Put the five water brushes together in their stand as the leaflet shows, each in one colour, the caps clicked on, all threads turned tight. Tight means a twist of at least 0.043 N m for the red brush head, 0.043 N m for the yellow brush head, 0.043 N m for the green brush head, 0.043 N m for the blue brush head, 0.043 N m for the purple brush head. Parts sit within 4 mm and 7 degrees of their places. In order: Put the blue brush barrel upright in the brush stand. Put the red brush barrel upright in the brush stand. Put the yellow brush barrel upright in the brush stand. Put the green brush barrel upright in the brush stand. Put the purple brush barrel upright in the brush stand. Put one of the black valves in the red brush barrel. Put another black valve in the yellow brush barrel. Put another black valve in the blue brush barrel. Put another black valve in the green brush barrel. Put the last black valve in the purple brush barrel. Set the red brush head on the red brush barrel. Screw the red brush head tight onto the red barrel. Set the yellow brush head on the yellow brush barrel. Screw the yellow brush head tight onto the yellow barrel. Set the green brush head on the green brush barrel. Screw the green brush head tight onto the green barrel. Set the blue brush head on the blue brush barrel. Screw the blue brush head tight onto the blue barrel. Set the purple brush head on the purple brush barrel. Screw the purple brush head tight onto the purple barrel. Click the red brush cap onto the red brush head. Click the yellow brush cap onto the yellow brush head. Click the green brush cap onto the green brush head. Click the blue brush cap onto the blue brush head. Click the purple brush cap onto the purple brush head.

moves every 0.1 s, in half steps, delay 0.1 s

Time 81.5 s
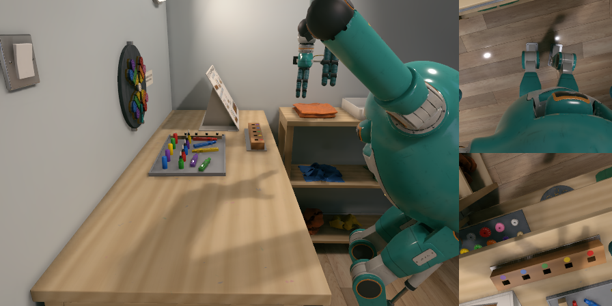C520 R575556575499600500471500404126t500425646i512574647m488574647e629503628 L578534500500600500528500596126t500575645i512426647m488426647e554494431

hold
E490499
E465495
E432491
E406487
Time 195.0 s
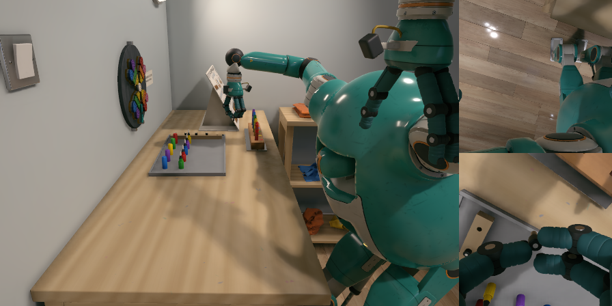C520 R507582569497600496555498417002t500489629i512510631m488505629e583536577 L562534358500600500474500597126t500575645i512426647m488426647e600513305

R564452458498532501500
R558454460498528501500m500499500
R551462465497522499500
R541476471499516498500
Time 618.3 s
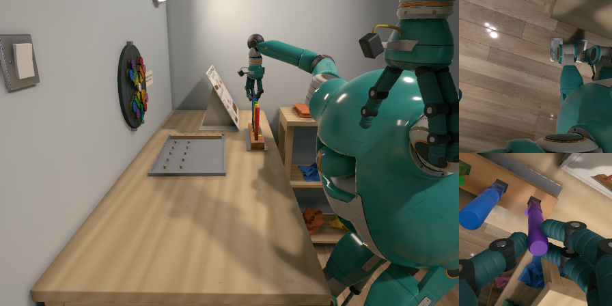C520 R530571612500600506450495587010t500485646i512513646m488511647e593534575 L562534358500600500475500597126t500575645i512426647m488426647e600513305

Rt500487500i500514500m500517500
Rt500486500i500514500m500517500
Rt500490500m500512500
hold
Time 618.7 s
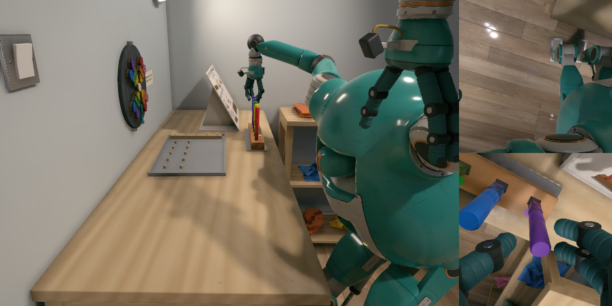C520 R530571612500600506450495587036t500473646i512526646m488526647e593534575 L562534358500600500474500597126t500575645i512426647m488426647e600513305

hold
hold
R500498500
R500494500
R500490500
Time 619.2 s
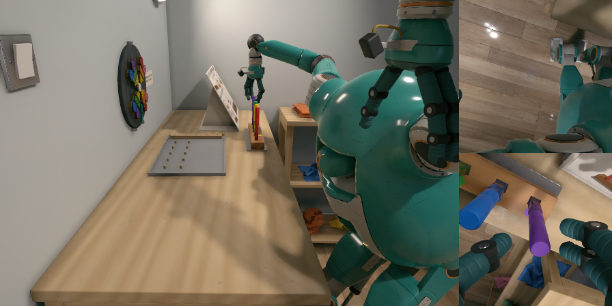C520 R530570612500600506450495587041t500470646i512529646m488529647e593534575 L562534358500600500475500597126t500575645i512426647m488426647e600513305

R500484500
R500478500
R501474497
R502470495
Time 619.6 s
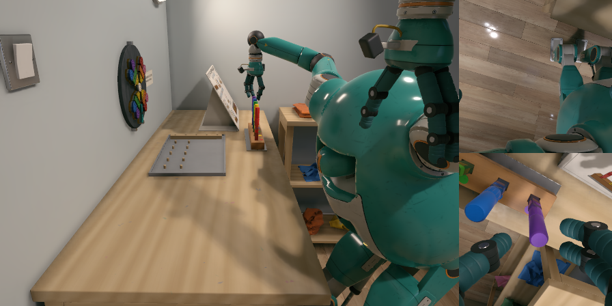C520 R530566612500600506450495587041t500470646i512529646m488529647e592532575 L562534358500600500474500597126t500575645i512426647m488426647e600513305

R508464493
R512460492
R516456492
R517454494
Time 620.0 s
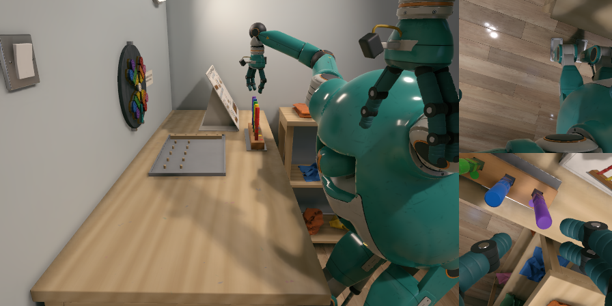C520 R532558610500600506450495587041t500470646i512529646m488529647e592529574 L562534358500600500474500597126t500575645i512426647m488426647e600513305

R517456494
R513464493
R502486489
R492506484
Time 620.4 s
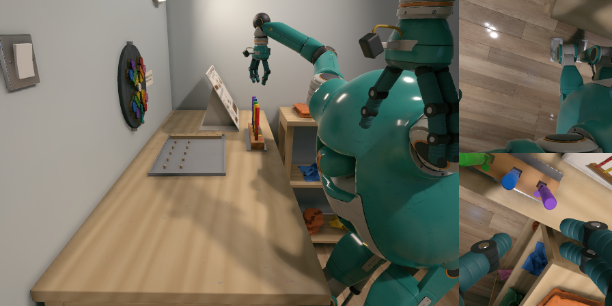C520 R535550609499600506450495587041t500470646i512529646m488529647e593526573 L562534358500600500474500597126t500575645i512426647m488426647e600513305

R488516483
R489514487
R492510490
R495506493
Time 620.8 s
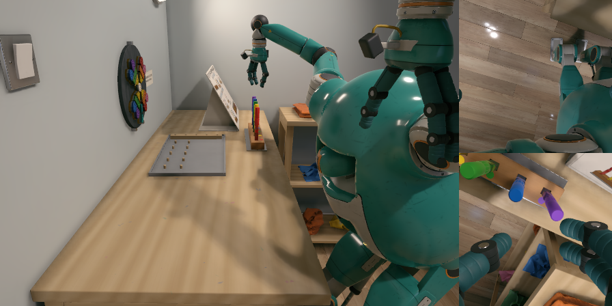C520 R533553606500600506450495587041t500470646i512529646m488529647e593527574 L562534358500600500475500597126t500575645i512426647m488426647e600513305

R499502496
hold
hold
R493502487495502504500
R485502476486504507500
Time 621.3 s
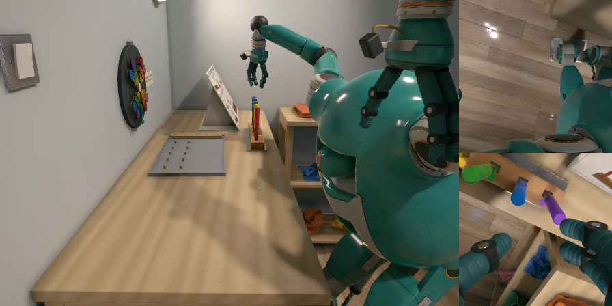C520 R532553605500600506450495587041t500470646i512529646m488529647e594527574 L562534358500600500475500597126t500575645i512426647m488426647e600513305

R477500459476506511500
R471500447469508515500
R465494430461510516500
R461488420453510517500
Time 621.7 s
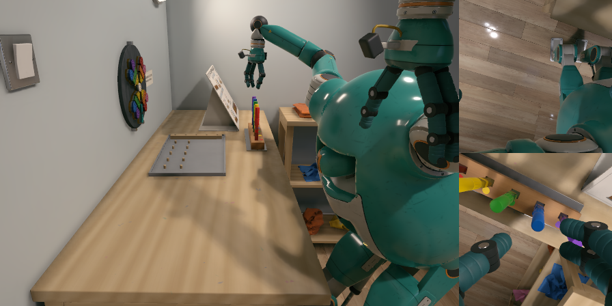C520 R527553596492599490454505589041t500470646i512529646m488529647e592530575 L562534358500600500474500597126t500575645i512426647m488426647e600513305

R464478415448510514500
R469470413443510512500
R474460414441508508500
R480452418440504504500
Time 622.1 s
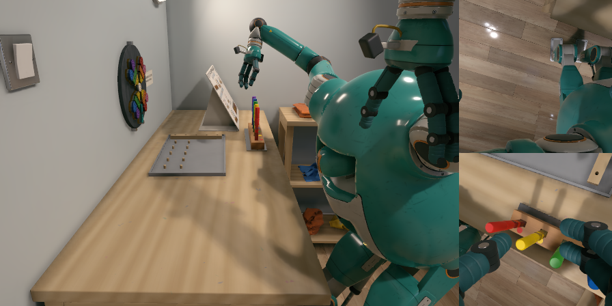C520 R519549577480587456459533585041t500470646i512529646m488529647e589536576 L562534358500600500474500597126t500575645i512426647m488426647e600513305

R486446424442500499500
R492442429441498495500
R500438434442496491500e490508501
R507434442443490488500e490504501
